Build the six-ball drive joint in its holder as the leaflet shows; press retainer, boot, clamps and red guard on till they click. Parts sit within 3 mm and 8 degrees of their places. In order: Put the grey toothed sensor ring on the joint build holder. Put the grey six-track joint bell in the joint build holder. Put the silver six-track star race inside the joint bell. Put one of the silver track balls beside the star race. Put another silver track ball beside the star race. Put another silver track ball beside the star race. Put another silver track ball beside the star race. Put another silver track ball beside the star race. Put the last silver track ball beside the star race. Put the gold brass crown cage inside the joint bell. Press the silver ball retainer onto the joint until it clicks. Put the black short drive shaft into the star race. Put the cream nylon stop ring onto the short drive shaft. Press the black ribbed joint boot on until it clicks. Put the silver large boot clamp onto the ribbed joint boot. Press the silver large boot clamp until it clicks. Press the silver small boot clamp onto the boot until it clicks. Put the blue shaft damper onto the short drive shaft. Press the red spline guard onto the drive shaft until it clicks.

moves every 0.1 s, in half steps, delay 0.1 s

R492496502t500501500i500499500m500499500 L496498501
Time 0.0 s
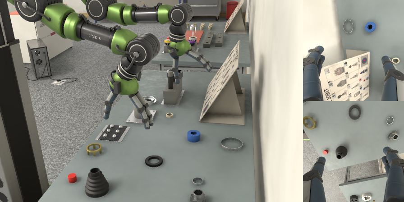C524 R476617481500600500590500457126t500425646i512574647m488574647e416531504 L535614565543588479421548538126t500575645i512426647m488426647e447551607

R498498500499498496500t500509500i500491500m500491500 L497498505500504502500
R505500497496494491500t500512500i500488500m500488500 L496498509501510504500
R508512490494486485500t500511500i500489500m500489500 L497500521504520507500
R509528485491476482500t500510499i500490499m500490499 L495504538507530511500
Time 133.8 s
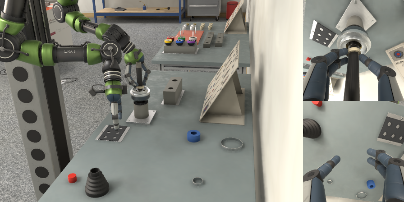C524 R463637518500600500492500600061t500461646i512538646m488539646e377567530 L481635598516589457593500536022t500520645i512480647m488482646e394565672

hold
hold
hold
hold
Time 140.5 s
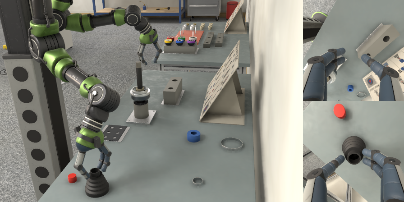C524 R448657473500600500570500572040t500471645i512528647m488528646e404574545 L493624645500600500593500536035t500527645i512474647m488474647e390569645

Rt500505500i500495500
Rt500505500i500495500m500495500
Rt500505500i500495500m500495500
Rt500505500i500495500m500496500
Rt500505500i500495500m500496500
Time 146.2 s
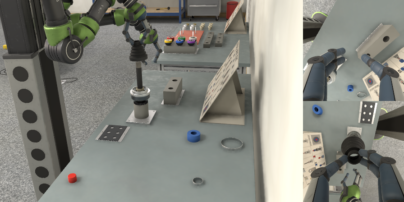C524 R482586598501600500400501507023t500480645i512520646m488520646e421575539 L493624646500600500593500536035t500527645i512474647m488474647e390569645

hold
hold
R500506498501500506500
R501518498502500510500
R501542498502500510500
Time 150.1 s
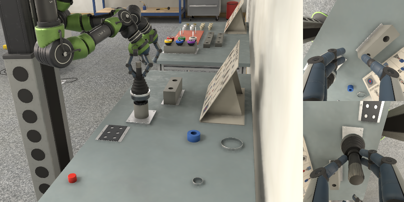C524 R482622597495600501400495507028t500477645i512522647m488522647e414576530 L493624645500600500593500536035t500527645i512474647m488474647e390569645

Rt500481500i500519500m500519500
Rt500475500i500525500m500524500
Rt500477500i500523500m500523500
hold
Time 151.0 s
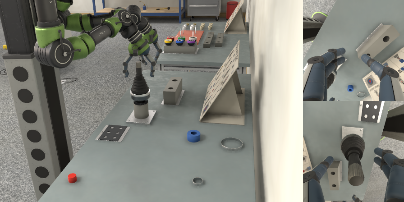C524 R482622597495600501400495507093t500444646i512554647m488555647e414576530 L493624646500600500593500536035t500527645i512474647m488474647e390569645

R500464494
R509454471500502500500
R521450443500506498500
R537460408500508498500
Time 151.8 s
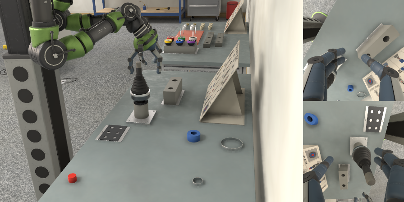C524 R490613578496600502401496512093t500444646i512554646m488555647e410576527 L493624645500600499593500536035t500527645i512474647m488474647e390569644

R584506369497510497500
R595512377497512497500
R605518387497512497500
R614526397497512497500
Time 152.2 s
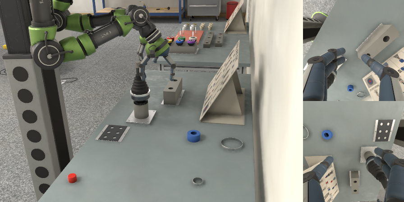C524 R505614556497600502402496519093t500444646i512554646m488555647e410576530 L493624645500600500593500536035t500527645i512474647m488474647e390569644

R623532409497512497500
R631538421499510496500
R635542431499510496500
R638546440499510496500
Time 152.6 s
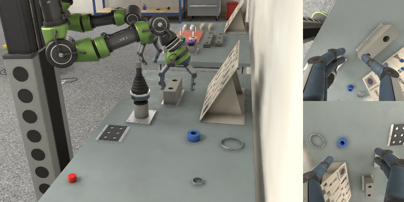C524 R522619544497600501403497524093t500444646i512554646m488555647e420576533 L493624645500600500593500536035t500527645i512474647m488474647e390569645

R639548446497510497500
R641550452497508497500
R642550456497508497500
R641550460499508496500
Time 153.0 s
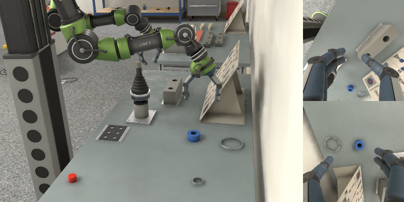C524 R544627536498600501404498529093t500444646i512554646m488555647e439573534 L493624645500600500593500536035t500527645i512474647m488474647e390569645

R633548464499508496500
R612540472499506496500
R586530480499506496500
R551518491
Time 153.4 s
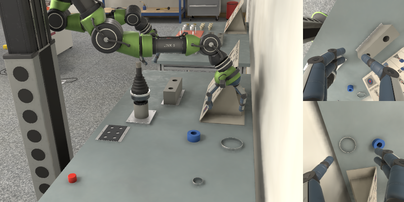C524 R564634530499600500405499532093t500444646i512554646m488555647e460565534 L493624645500600500593500536035t500527645i512474647m488474647e390569645

hold
hold
R500498500
hold
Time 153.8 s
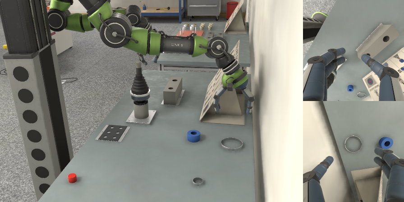C524 R569636529500600500406500534093t500444646i512554646m488555647e468560533 L493624645500600500593500536035t500527645i512474647m488474647e390568645

hold
R500500500
R498508500e504506501 L498508500e502510501
R498520500e504520501 L498522500e502524501
R498538500e504538501 L498540500e502540501
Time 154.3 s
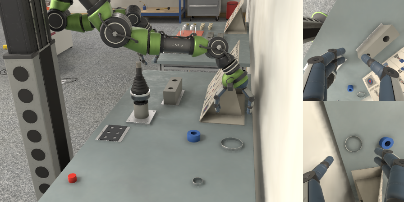C524 R569637529500600500406500534093t500444646i512554646m488555647e468561533 L493624645500600500593500536035t500527645i512474647m488474647e390569644

R498556500e504548501 L498556500e502552501
R498568500e506552500 L498568500e502558501
R498566500e506554500 L498566500e502558501
R498560500e504554499 L498560499e502558501
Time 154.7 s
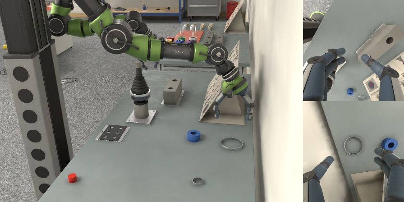C524 R569645529500600500406500534093t500444646i512554646m488555647e468569534 L493633646500600500593500536035t500527645i512474647m488474647e390577644

R498554499e502556500 L498554499e502558501
R498554499e502556500 L498554499e502558501
R498556499e504556499 L498556500e502558501
R498554500e504556499 L498556500e502558501
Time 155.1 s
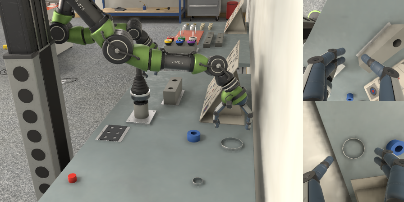C524 R569653529500600500406500534093t500444646i512554646m488555647e468575534 L493641645500600500593500536035t500527645i512474647m488474647e390584645

R498552500e502556500 L498554500e502558501
R498542500e498558500 L498544500e502558501
R498528500e498544500 L498528500e502544501
hold
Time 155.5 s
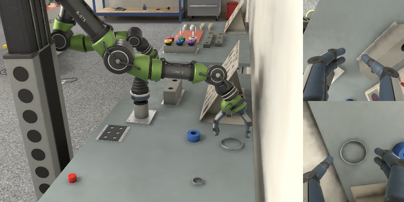C524 R569663529500600500406500534093t500444646i512554646m488555647e468587534 L493650646500600500593500536035t500527645i512474647m488474647e390595644

hold
hold
hold
R499510504
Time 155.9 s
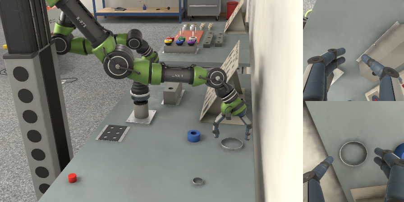C524 R569664529500600500406500534093t500444646i512554646m488555647e468588534 L493651646500600500593500536035t500527645i512474647m488474647e390596644

R502520508500498500500
R503536514
R505544513500498500500
R503546512
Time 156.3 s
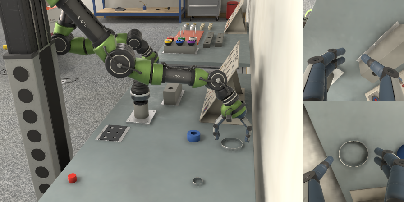C524 R569668531500600500406500533093t500444646i512554646m488555647e470586534 L493651646500600500593500536035t500527645i512474647m488474647e390596644

R500536506
R499522502
hold
hold
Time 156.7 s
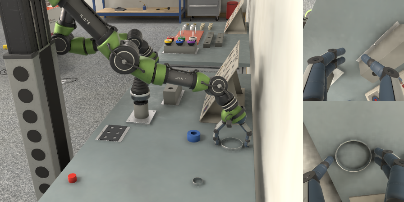C524 R570672532500600500405500533094t500444646i512555646m488555647e473584535 L493651646500600500593500536035t500527645i512474647m488474647e390596644

Rm500499500
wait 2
Rt500505500i500494500m500495500
hold
Rt500505500m500494500
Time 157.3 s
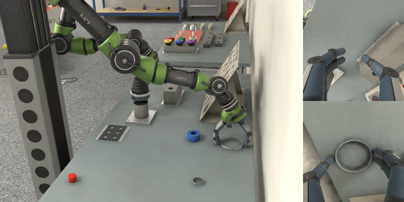C524 R570672532500600500405499533091t500446645i512553646m488554646e474584535 L493651646500600500593500536035t500527645i512474647m488474647e390596644

Rt500505500i500494500m500494500
Rt500505500i500494500m500494500
Rt500505500i500494500m500494500
Rt500505500i500494500m500494500
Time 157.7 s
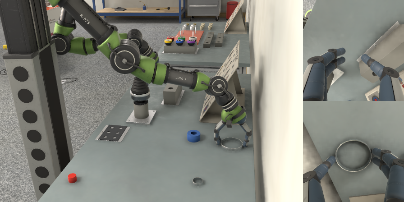C524 R570672532500600500406500533081t500451645i512548646m488549646e473584535 L493651646500600500593500536035t500527645i512474647m488474647e390596644

Rt500505500i500494501m500494501
Rt500501500i500499501m500494501
Rt500503501i500497501m500497501
Rt500505500i500495500m500496500
Rt500506500i500496500
R496496499
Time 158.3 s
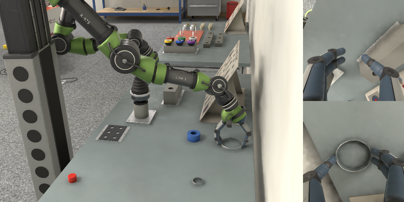C524 R570672532500600500406500533077t500453645i512547646m488547646e474584535 L493651646500600500593500536035t500527645i512474647m488474647e390596644

R495480503500498500500m500495500
R485458516i500495500
R477432539500496500500
R462414561
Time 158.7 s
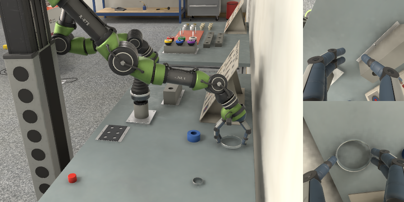C524 R569669533499600500405499532077t500453645i512547646m488547646e472585535 L493651646500600500593500536035t500527645i512474647m488474647e390596644

R452404580500494500500
R444400590500494500500
R444400595500492500500
R442400597
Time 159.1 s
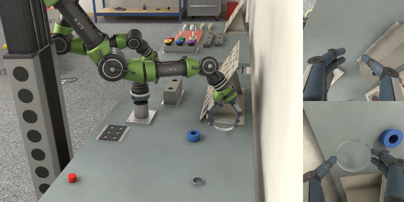C524 R562655545500600500404500529077t500453645i512546646m488547646e461592538 L493651646500600500593500536035t500527645i512474647m488474647e390596644

R443400599500494502500
R443400599500494502500
R441400600500492502500
R443400599
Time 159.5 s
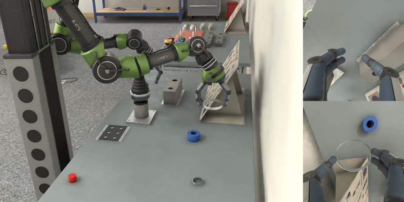C524 R554640560500600500403500526077t500453645i512546646m488547646e454595542 L493651646500600500593500536035t500527645i512474647m488474647e390596644

R443400599500494502500
R443400599500494502500
R443400599500494502500
R442400597500494500500
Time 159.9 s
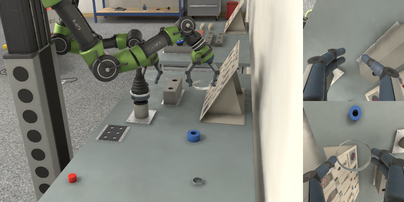C524 R544623577500600500403500522077t500453645i512546646m488547646e452595548 L493651646500600500593500536035t500527645i512474647m488474647e390596644

R442400597500494500500
R442402597500494500500
R444404595500494502500
R449414585500494502500
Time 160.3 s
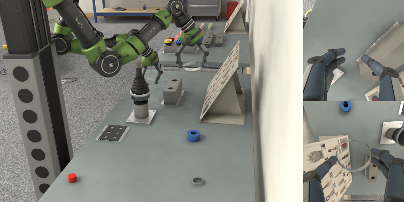C524 R536608592501600500402501519077t500453645i512546646m488547646e453592556 L493651646500600500593500536035t500527645i512474647m488474647e390596644

R459430568500494502500
R471452547
hold
R490486509
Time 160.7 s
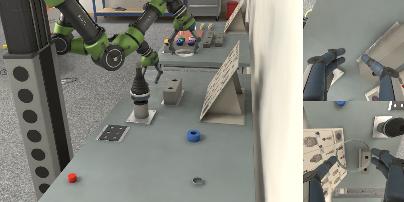C524 R530599601500600500401500517077t500453645i512546646m488547646e455590561 L493651646500600499593500536035t500527645i512474647m488474647e390596644

hold
hold
hold
hold
B496495506
